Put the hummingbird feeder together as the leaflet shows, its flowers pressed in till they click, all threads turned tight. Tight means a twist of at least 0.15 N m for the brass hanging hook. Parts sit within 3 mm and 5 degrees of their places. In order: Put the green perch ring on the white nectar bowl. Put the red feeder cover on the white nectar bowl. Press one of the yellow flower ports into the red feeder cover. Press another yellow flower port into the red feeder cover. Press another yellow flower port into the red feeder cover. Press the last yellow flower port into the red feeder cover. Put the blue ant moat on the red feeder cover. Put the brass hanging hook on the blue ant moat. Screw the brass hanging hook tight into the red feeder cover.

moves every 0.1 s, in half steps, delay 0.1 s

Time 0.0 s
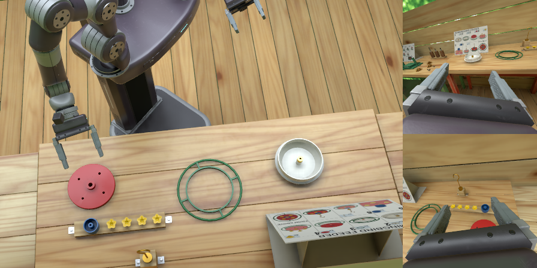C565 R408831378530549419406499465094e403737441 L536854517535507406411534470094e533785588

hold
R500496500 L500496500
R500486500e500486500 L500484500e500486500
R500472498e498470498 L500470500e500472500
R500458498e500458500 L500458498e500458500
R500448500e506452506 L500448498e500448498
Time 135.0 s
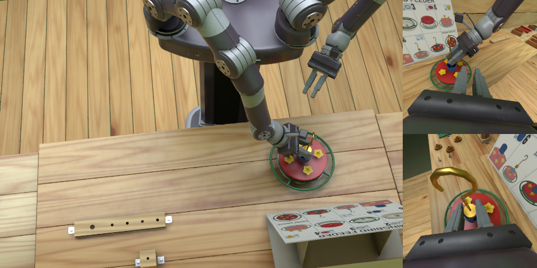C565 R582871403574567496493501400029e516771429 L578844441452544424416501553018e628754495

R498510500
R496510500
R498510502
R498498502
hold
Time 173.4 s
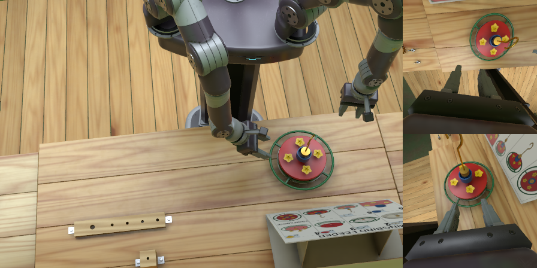C565 R547866403566575499498501400052e498756422 L606837421498600499401499515040e600710429

hold
hold
hold
hold
hold
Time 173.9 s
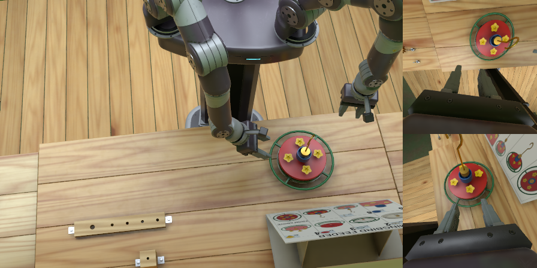C565 R547866403566575499498501400052e498756422 L606837421498600499401499515040e601710429

hold
hold
hold
hold
hold
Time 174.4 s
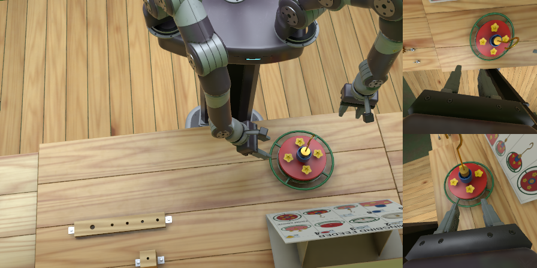C565 R547866403566575499498501400052e499756422 L606837421498600499401498515040e601710429

hold
hold
hold
hold
hold
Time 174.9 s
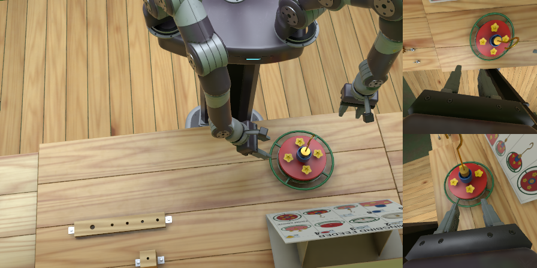C565 R547866403566575499498501400052e499756422 L606837421498600499401499515040e601710429

done
